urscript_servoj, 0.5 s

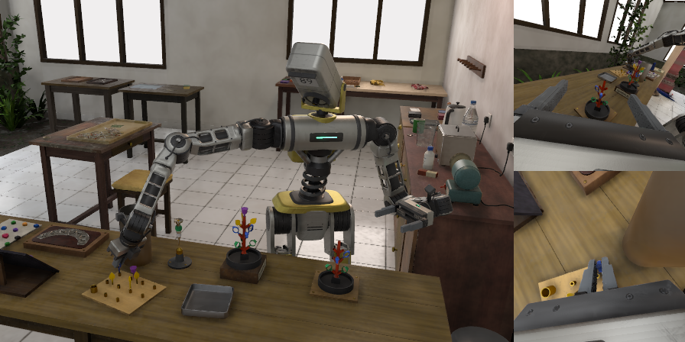R joints 80 78 -123 60 -100 68 -54, 247 -708 846, -38 -38 -84, -71 70 0, 11. L joints -4 19 13 116 -80 79 -64, 380 145 1016, 29 -95 -9, -96 -30 0, 110. Torso joints 462. Base. Camera 1675 -481 1649, -93 14 -33, 14 99 2
servoj([1.3946, 1.3668, -2.1511, 1.0446, -1.7455, 1.1852, -0.9465]) # right
rq_move(230) # right
servoj([-0.0733, 0.3244, 0.2232, 2.0217, -1.3908, 1.3859, -1.1176]) # left
rq_move(0) # left
set_torso([0.462])
set_base([0.000, 0.000, 0.0000])

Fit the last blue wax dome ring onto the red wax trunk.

servoj([1.4375, 1.4001, -2.1356, 1.0832, -1.7825, 1.2301, -0.9489]) # right
rq_move(237) # right
set_base([0.000, 0.000, -0.0003])
